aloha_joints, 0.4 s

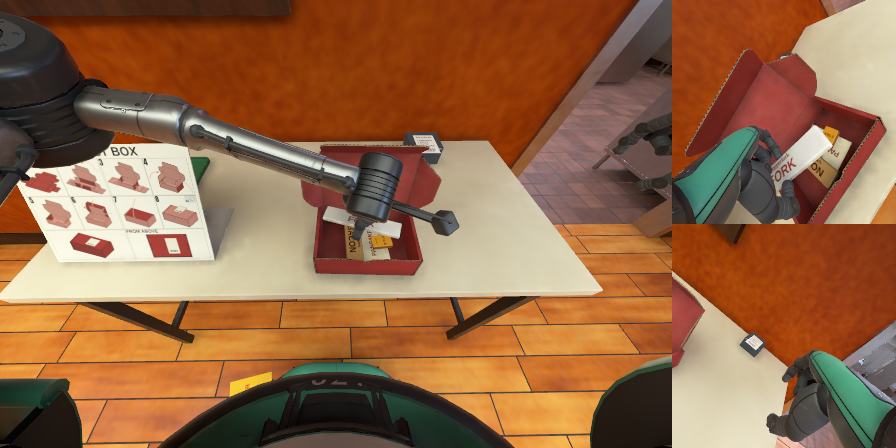R joints -1 46 51 123 68 -89 -8, 396 -466 1131, 31 2 -95, 95 10 31, 32, tips 15 15 125, 15 79 125, 6 44 74, -10 40 66, -22 39 60. L joints 104 16 -106 117 55 -81 85, 400 -50 978, 5 20 -98, -95 32 2, 19, tips 17 -23 107, 17 -69 107, 6 -45 63, -10 -42 56, -22 -42 51. Torso joints 299. Base. Head 0 48. Camera 108 0 1348, 62 0 -79, 0 -100 0
[1.819, 0.277, -1.852, 2.037, 0.961, -1.413, 1.486, 0.20, 0.017, -0.023, 0.107, 0.017, -0.069, 0.107, 0.006, -0.045, 0.063, -0.010, -0.042, 0.056, -0.022, -0.042, 0.051, -0.012, 0.794, 0.889, 2.142, 1.189, -1.545, -0.143, 0.33, 0.015, 0.015, 0.125, 0.015, 0.079, 0.125, 0.006, 0.044, 0.074, -0.010, 0.040, 0.066, -0.022, 0.039, 0.060, 0.299, 0.000, 0.000, 0.000, 0.001, 0.836]

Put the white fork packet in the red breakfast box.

[1.678, 0.108, -1.942, 1.727, 0.862, -1.302, 1.488, 0.04, 0.018, -0.032, 0.104, 0.019, -0.060, 0.103, 0.006, -0.045, 0.063, -0.011, -0.043, 0.056, -0.021, -0.041, 0.051, -0.014, 0.792, 0.888, 2.142, 1.189, -1.543, -0.144, 0.33, 0.015, 0.014, 0.125, 0.015, 0.079, 0.125, 0.007, 0.044, 0.074, -0.010, 0.040, 0.066, -0.021, 0.039, 0.060, 0.300, 0.000, 0.000, 0.000, 0.002, 0.836]
